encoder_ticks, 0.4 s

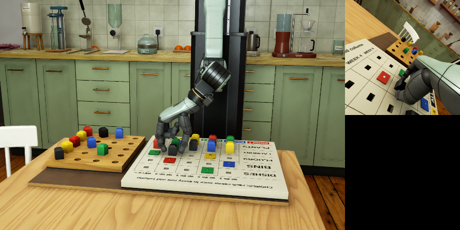R joints -10 22 81 -39 -103 87, 628 -37 58, 1 -2 -100, 7 -100 2, 20, tips 19 29 149, 20 83 150, 8 53 84, -13 49 75. Torso joints 648. Camera 1775 248 463, -94 -23 -25, -24 97 1
1939,2293,2969,1605,875,3035,20,19,29,149,20,83,150,8,53,84,-13,49,75,648

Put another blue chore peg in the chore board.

1952,2295,3029,1597,843,2976,18,20,30,149,20,83,150,8,52,89,-13,48,79,648
